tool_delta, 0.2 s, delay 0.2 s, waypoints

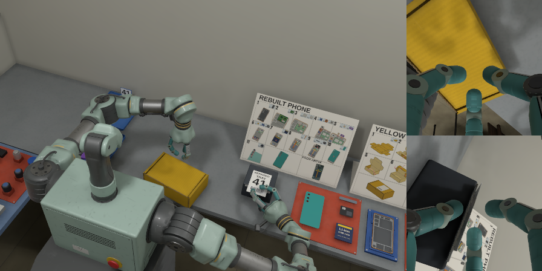R 281 1269 975, -51 6 86, 4 -99 10, 29, tips 0 -22 146, 19 11 146, -20 11 146. L -16 1190 1093, 0 100 0, 53 0 85, 21, tips 0 19 147, 16 -9 147, -16 -9 146. Base. Camera 2151, 4 71 71, 100 -6 0

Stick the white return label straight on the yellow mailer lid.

R500500500500499500492t500504499i495497498m505497498 L500500500500500499501t500500500i500499500m500500500 B500500500
